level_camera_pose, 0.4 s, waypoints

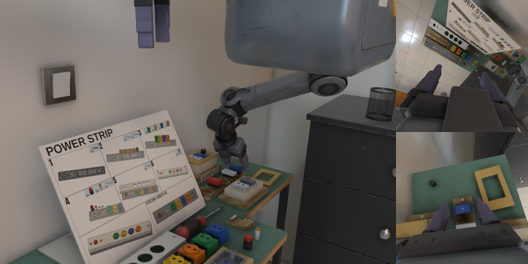R 150 500 1243, 33 82 47, 82 -1 -57, 62. L -83 60 784, 4 100 3, 20 -3 98, 94. Base. Camera 549, 1 30 95, 100 -4 0
R538625561533582547582499443062 L479515446504600503520497598094 B500500500

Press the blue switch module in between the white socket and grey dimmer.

R538626561533582547582500443062
